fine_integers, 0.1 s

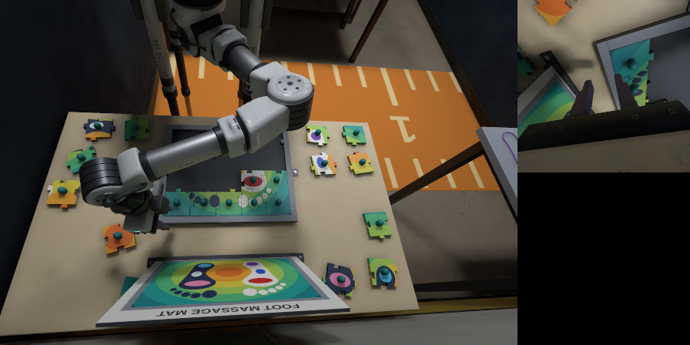R 700 -75 76, 0 24 -97, -100 5 1, 36. Base. Camera 880 69 711, -43 13 -89, 5 99 12
70018,-7484,7629,-20423,21448,2639,3569,0,0,0

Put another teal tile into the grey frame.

74718,-12843,7596,-20303,21020,3060,3569,-15,-2,0
